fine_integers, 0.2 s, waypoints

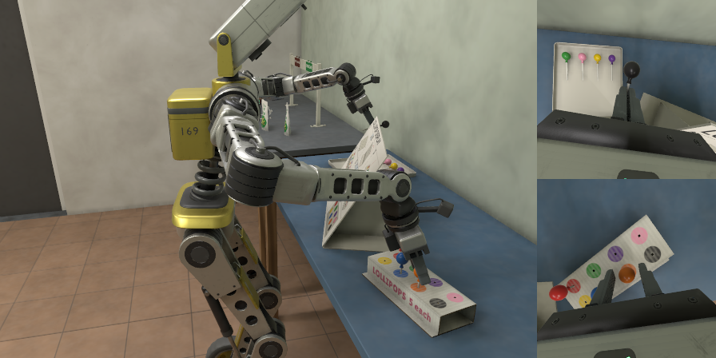R 433 -421 88, 37 -2 -93, -6 -100 0, 42. L 517 307 210, 51 -5 -86, -3 -100 4, 2. Base. Camera 98 -1196 610, 3 93 -36, 100 -4 -2
43307,-42094,8755,30732,-991,5888,4195,51697,30687,21031,29824,-291,8245,235,0,0,0

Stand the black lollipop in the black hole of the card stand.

43456,-41302,11055,30736,-987,5891,4195,53423,27191,26078,28811,-2231,9105,35,-7,0,1
